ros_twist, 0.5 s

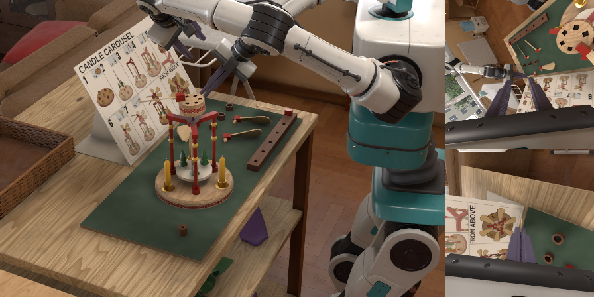R 573 -295 62, 61 1 -79, -79 10 -61, 2. L 530 11 354, -16 -68 -72, 45 60 -67, 44. Base. Camera 119 1633 1109, 17 -83 -53, -98 -20 0

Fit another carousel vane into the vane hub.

right_twist: {linear: {x: -0.004, y: 0.106, z: 0.173}, angular: {x: 0.25, y: -0.15, z: 0.77}}
right_gripper: {position: 0.000}
left_twist: {linear: {x: 0.000, y: 0.000, z: 0.000}, angular: {x: 0.00, y: 0.00, z: 0.00}}
left_gripper: {position: 0.044}
cmd_vel: {linear: {x: 0.000, y: 0.000}, angular: {z: 0.000}}
